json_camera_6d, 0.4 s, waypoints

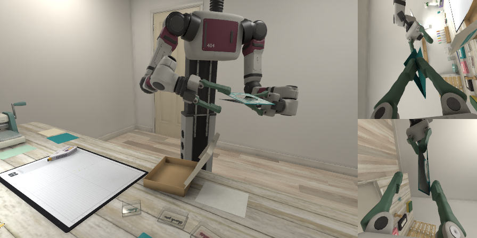R 140 -63 595, 94 34 -4, 21 -68 -71, 67. L 252 -65 644, -90 -9 -42, -18 97 17, 0. Camera 1128, 2 -97 -26
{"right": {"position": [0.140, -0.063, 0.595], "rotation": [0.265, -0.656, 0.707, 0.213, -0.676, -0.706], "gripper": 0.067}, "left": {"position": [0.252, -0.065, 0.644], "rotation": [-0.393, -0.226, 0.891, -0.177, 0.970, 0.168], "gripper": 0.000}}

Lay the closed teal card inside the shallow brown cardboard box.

{"right": {"position": [0.153, -0.044, 0.577], "rotation": [0.128, -0.551, 0.825, 0.051, -0.827, -0.560], "gripper": 0.041}, "left": {"position": [0.251, -0.065, 0.644], "rotation": [-0.392, -0.227, 0.892, -0.178, 0.970, 0.168], "gripper": 0.000}}
